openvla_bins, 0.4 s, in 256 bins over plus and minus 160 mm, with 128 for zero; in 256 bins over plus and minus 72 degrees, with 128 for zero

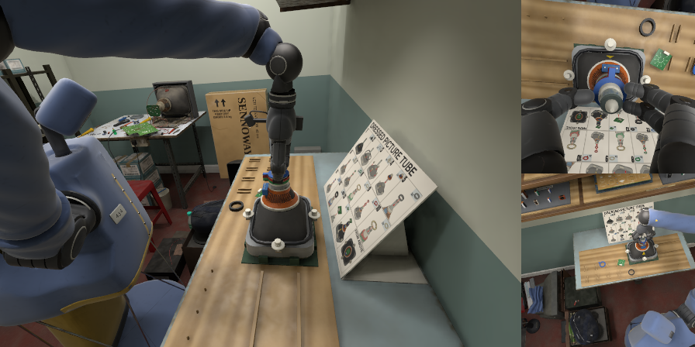R 48 -1 639, 0 86 50, 12 -50 86, 44, tips 0 -33 159, 15 34 164, -15 34 160. Base. Camera 522, -8 -88 -48

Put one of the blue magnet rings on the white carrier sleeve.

128 128 128 128 128 128 87 128 123 130 128 131 131 128 132 132 128 128 128
